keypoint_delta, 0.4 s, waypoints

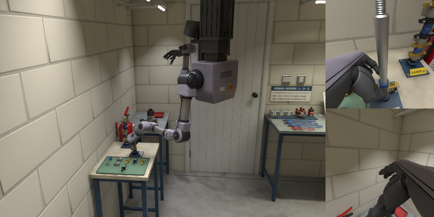R 39 222 2193, -67 74 0, -42 -38 82, 96, tips 15 -12 123, 26 105 124, 5 106 125, -16 106 122, -40 102 103. L -242 809 1812, 6 87 49, 99 -9 4, 13, tips 14 -27 124, 22 -64 126, 5 -45 62, -12 -43 55, -28 -40 51. Base. Camera 912, -1 28 96, 100 2 0

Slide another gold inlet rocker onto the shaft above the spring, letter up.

R499500500 L499497487517498500482502499t501513500i501486500m500500508r500501507l501503506 B500500500
